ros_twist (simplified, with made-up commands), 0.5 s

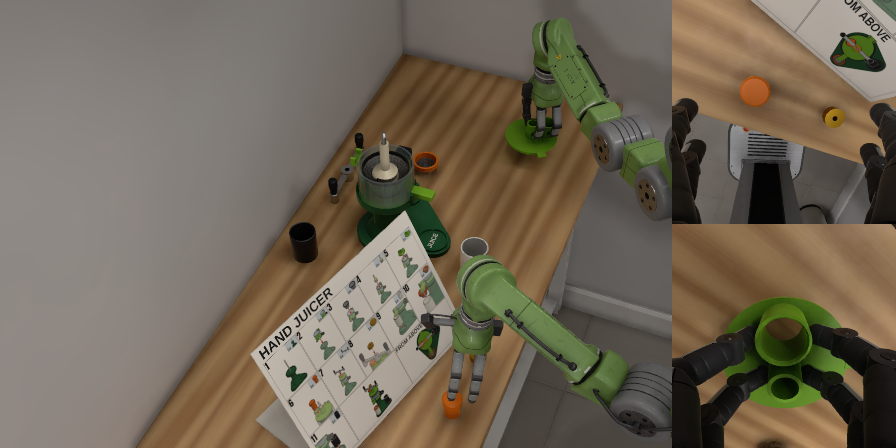R 346 -674 90, 4 0 -100, -39 92 -2, 34, tips 18 -25 146, 18 25 146, -18 20 146, -18 -19 146. L 455 28 145, 13 -9 -99, 8 -99 10, 126, tips 18 74 147, 18 -74 147, -18 -74 147, -18 74 147. Base. Camera 393 993 1572, 18 -65 -74, -98 -19 -8

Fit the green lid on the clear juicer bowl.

right_twist: {linear: {x: 0.092, y: 0.086, z: 0.127}, angular: {x: 0.05, y: -0.11, z: -0.67}}
right_gripper: {position: 0.019}
right_thumb: {thumb_x: 0.000, thumb_y: 0.003, thumb_z: -0.001}
right_index: {index_x: 0.000, index_y: -0.005, index_z: -0.003}
right_middle: {middle_x: 0.000, middle_y: -0.006, middle_z: -0.001}
right_ring: {ring_x: 0.000, ring_y: 0.005, ring_z: -0.003}
left_twist: {linear: {x: 0.000, y: 0.000, z: 0.000}, angular: {x: 0.00, y: 0.00, z: 0.00}}
left_gripper: {position: 0.126}
left_thumb: {thumb_x: 0.000, thumb_y: 0.000, thumb_z: 0.000}
left_index: {index_x: 0.000, index_y: 0.000, index_z: 0.000}
left_middle: {middle_x: 0.000, middle_y: 0.000, middle_z: 0.000}
left_ring: {ring_x: 0.000, ring_y: 0.000, ring_z: 0.000}
cmd_vel: {linear: {x: 0.000, y: 0.000}, angular: {z: 0.000}}
